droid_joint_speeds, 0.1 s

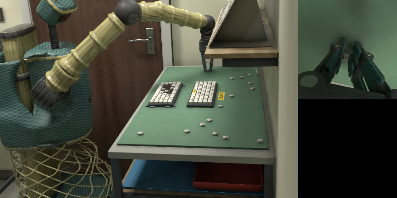R joints 133 -6 43 70 -28 -72 137, 806 170 31, 0 0 -100, -100 4 0, 16. Torso joints 358. Base. Camera 804 -1936 600, -14 93 -33, 99 13 -7

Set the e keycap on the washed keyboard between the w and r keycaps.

[0.04, 0.01, 0.01, -0.02, 0.02, -0.05, -0.02, 0.91, 0.001, 0.000, 0.000, 0.00]
